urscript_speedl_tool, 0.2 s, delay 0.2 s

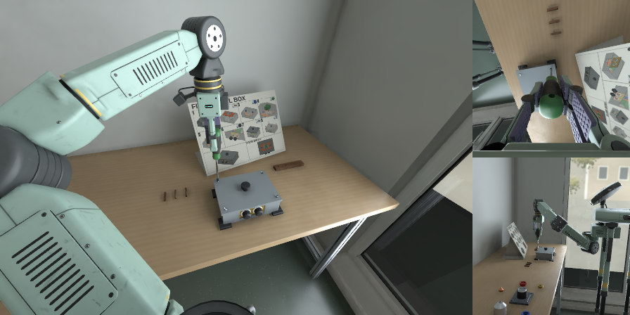R -66 258 415, 0 100 0, -9 0 100, 30. Base. Head -16 37. Camera 491, 0 61 79, 100 0 0

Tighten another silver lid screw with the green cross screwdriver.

speedl(in_tool([-0.004, 0.005, 0.000, 0.03, 0.00, 2.15]), a=5)
rq_move(255)
set_base([0.000, 0.000, 0.00])
set_head([0.00, 0.00])
